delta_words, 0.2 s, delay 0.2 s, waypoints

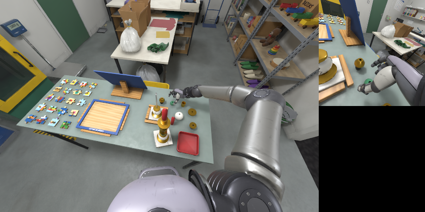R 84 604 452, -47 86 -19, -38 0 93, 41, tips 13 3 105, 13 75 105, 5 37 62, -8 34 55. Base. Head -5 57. Camera 679, 0 84 55, 100 0 0

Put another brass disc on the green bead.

R left 47 up 22 near 32 ccw 19 open 1t500499500i500500500m500500500r500500500 B501500500 E501499
